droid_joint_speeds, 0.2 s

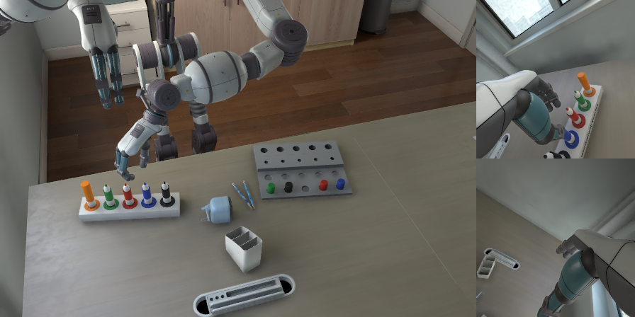R joints 100 55 -58 100 -115 96 -134, 731 -339 1367, 0 0 -100, 99 -17 0, 119, tips 21 -14 152, 30 130 154, 6 130 155. L joints 81 9 -91 95 48 -51 33, 576 -312 934, 3 -7 -100, -48 87 -7, 38, tips 21 -29 153, 34 -87 154, 9 -87 154. Torso joints 543. Camera 1579 -429 1932, -64 30 -70, 41 91 1

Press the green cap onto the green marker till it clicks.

[0.00, 0.00, 0.00, 0.00, 0.00, 0.00, 0.00, 0.00, 0.000, 0.000, 0.000, 0.000, 0.000, 0.000, 0.000, 0.000, 0.000, 0.01, 0.44, -0.03, 0.21, 0.13, 0.17, -0.22, 0.67, 0.000, 0.000, 0.000, 0.000, 0.000, 0.000, 0.000, 0.000, 0.000, -0.001]
